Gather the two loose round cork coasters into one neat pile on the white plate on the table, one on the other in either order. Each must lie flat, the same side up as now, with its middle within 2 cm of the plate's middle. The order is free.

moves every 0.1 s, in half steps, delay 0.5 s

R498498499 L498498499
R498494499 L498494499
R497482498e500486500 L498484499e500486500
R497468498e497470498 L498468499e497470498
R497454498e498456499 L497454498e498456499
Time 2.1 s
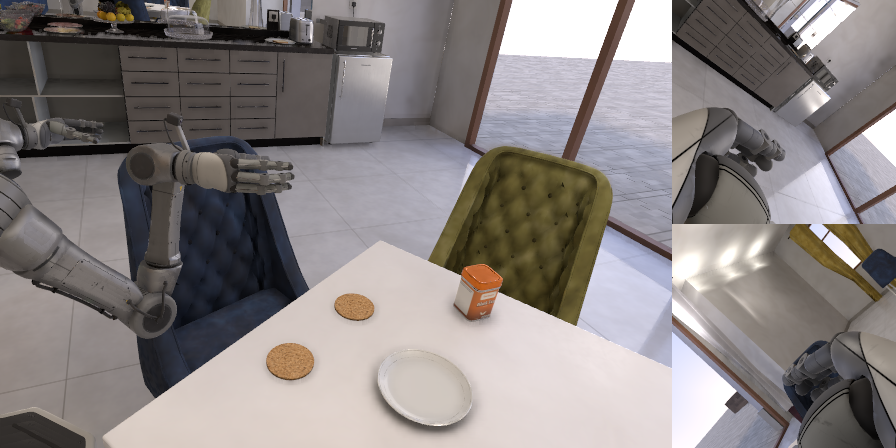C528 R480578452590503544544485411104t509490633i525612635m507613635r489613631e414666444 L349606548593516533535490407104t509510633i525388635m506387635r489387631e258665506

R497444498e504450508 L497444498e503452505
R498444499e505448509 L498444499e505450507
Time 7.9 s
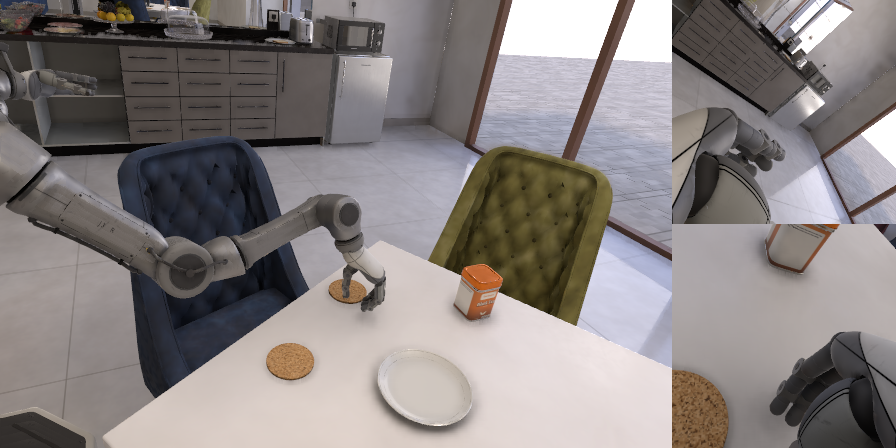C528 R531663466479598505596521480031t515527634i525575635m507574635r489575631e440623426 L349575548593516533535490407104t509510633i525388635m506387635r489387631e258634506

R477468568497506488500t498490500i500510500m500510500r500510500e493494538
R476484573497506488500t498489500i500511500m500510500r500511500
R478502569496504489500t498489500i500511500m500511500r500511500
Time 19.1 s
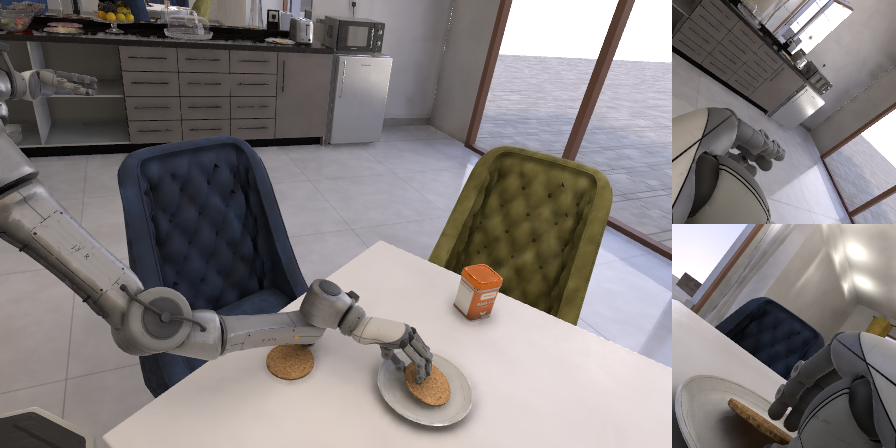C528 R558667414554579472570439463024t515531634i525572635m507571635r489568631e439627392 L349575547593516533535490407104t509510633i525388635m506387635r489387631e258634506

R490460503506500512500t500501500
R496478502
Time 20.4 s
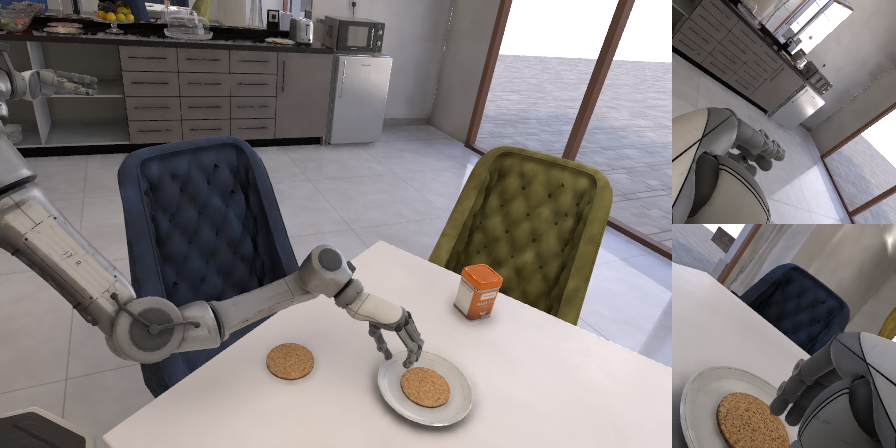C528 R548659418535592482583461459031t515527634i525574636m507575635r489575631e437629389 L349575548593516533535490407104t509510633i525388635m506387635r489387631e258634506

R405502507513486536500e475514483
R408508507510486536500
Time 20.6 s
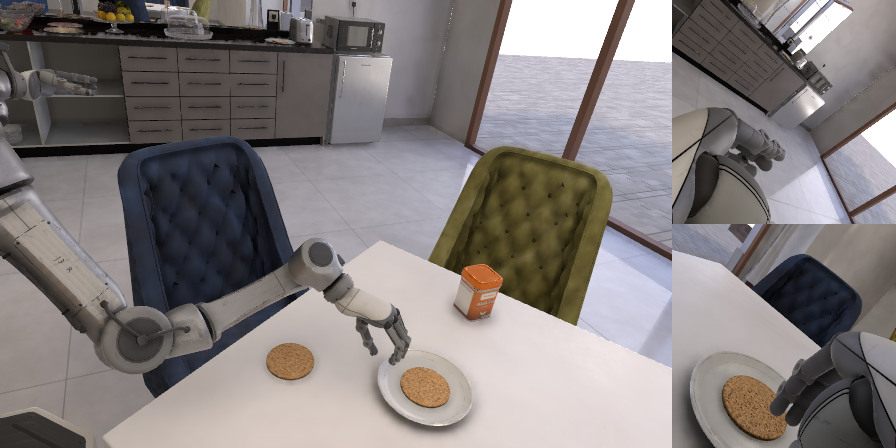C528 R540658419527595487587470461031t515527634i525574636m507575635r489575631e434631385 L349575548593516533535490407104t509510633i525388635m506387635r489387631e258634506

R414512506511486534500
R429514505510488529500
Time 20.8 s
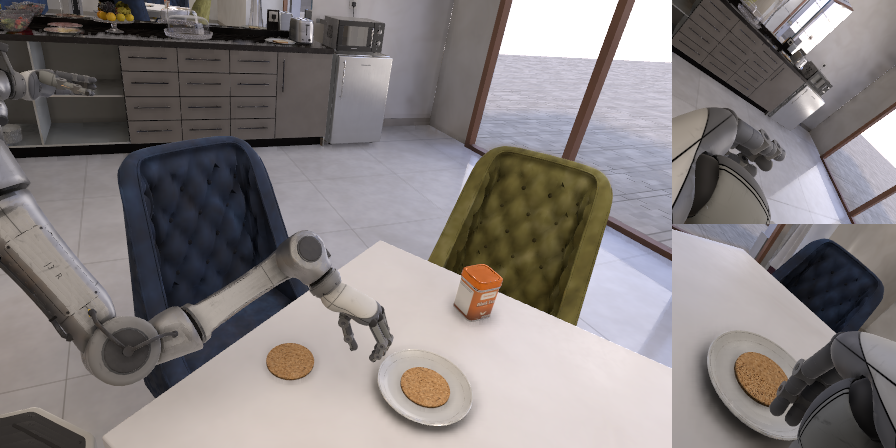C528 R530657420516598492592482465031t515527634i525574636m507575635r489575631e430632381 L349575547593516533535490407104t509510633i525388635m506387635r489387631e258634506

R448514502508492522500
R470508502503496512500
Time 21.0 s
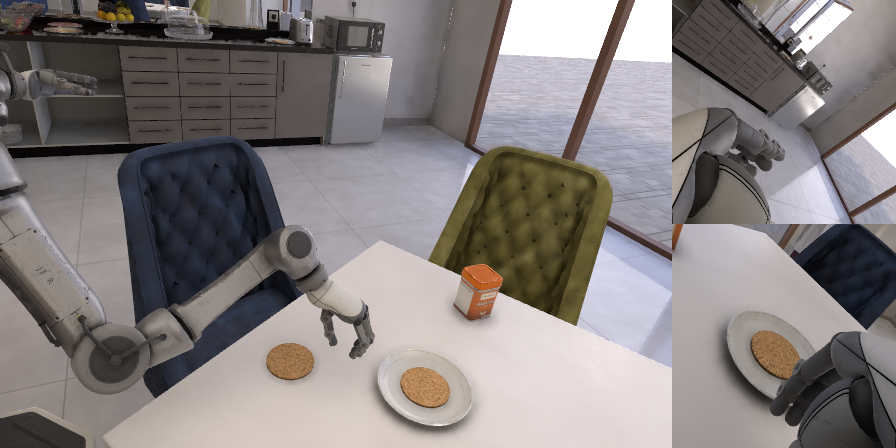C528 R522657420508600496594491468031t515527634i525574636m507575635r489575631e427634379 L349575548593516533535490407104t509510633i525388635m506387635r489387631e258634506

R487502500501498506500
hold
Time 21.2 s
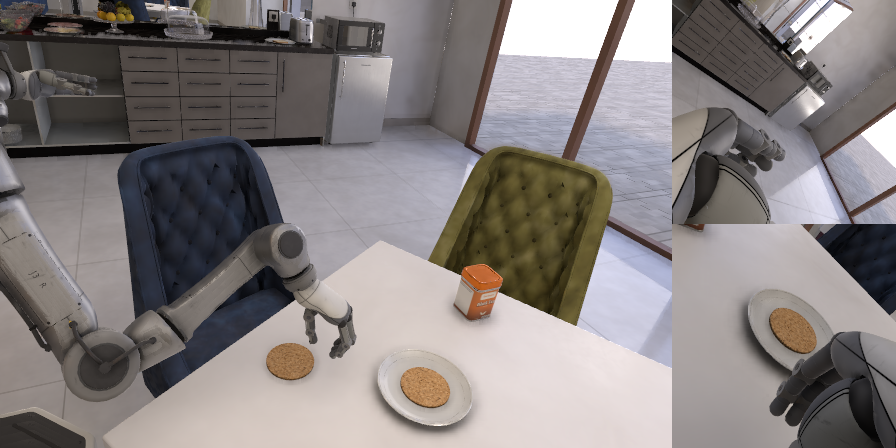C528 R510658422493600500596507474031t515527634i525574636m507575635r489575631e424636377 L349575547593516533535490407104t509510633i525388635m506387635r489387631e258634506

hold
R511504496
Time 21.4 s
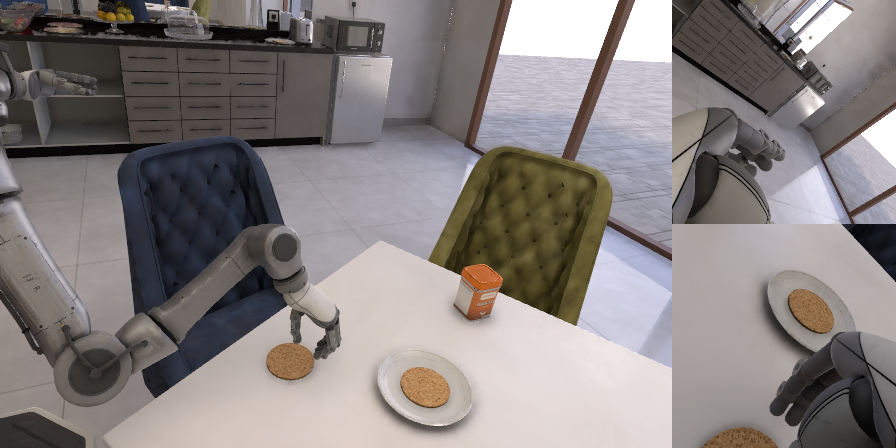C528 R503660422484599504596516478031t515527634i525574636m507575635r489575631e421637376 L349575548593516533535490407104t509510633i525388635m506387635r489387631e258634506

R522514492
R527530491499500502500
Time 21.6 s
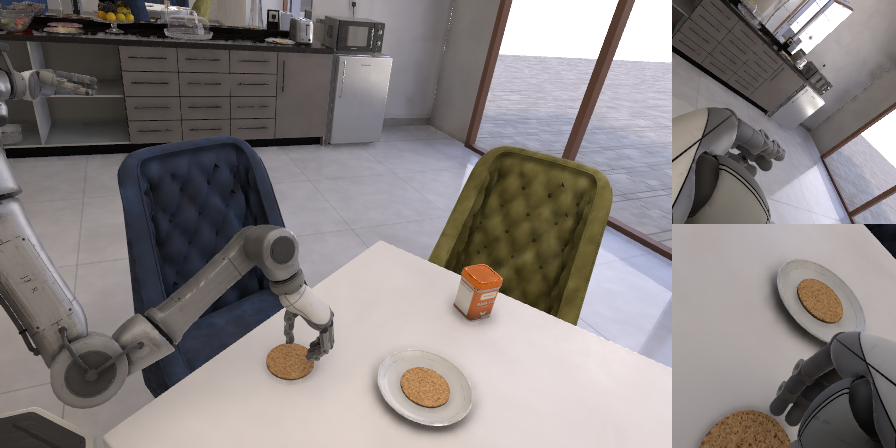C528 R501661423481598504596520479031t515527634i525574636m507575635r489575631e420638376 L349575547593516533535490407104t509510633i525388635m506387635r489387631e258634506

R522542492
R514540496
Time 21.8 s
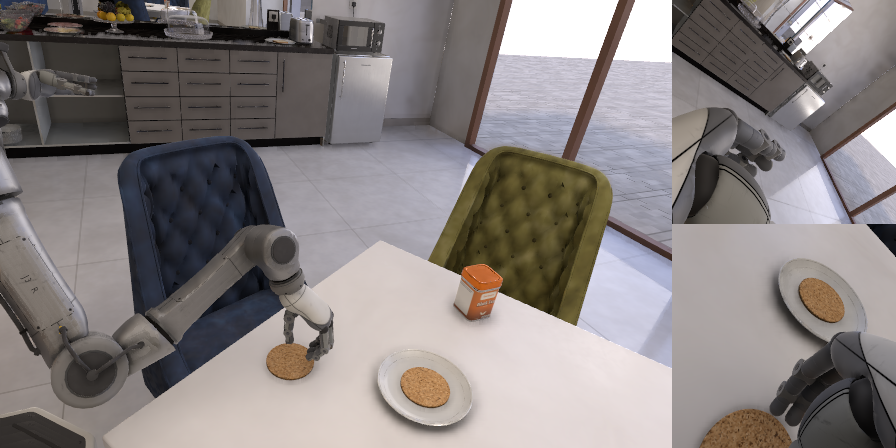C528 R501661422480598504596520480031t515527634i525574636m507575635r489575631e420638376 L349575548593516533535490407104t509510633i525388635m506387635r489387631e258634506

R500532497501500498500
R483518502
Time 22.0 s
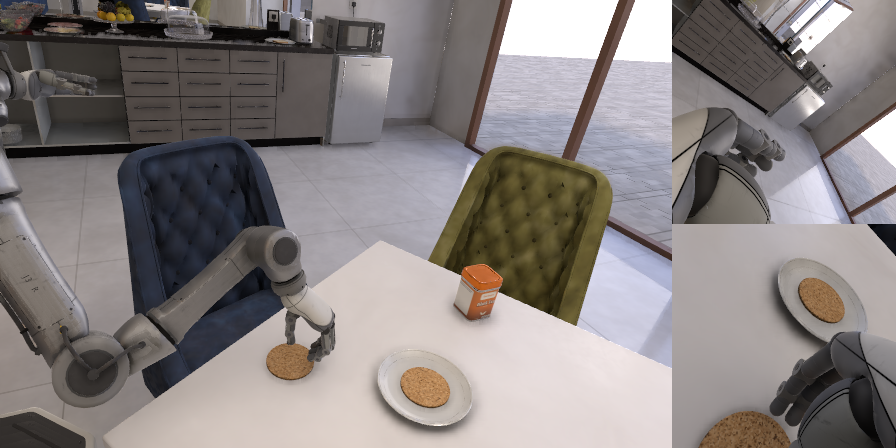C528 R502662422480598504596520480031t515527634i525574636m507575635r489575631e420638376 L349575548593516533535490407104t509510633i525388635m506387635r489387631e258634506

R466506504
R443504511i500501500
